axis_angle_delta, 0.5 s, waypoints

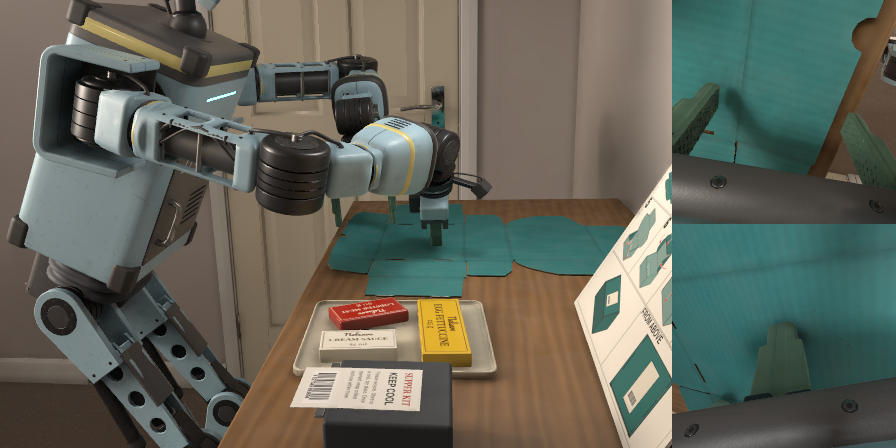R 554 -10 15, 1 43 -90, 1 -90 -43, 0. L 410 88 29, 6 1 -100, -100 2 -6, 100. Base. Camera 584 -1270 390, -17 95 -26, 99 16 -5

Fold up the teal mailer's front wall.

right position: -0.2 0.1 -1.5; rotation: -0.68 0.71 0.18 0.9; gripper: 0.0
left position: 0.2 0.0 -2.2; rotation: -0.93 0.36 -0.04 0.5
base: 0.0 0.0 0.0
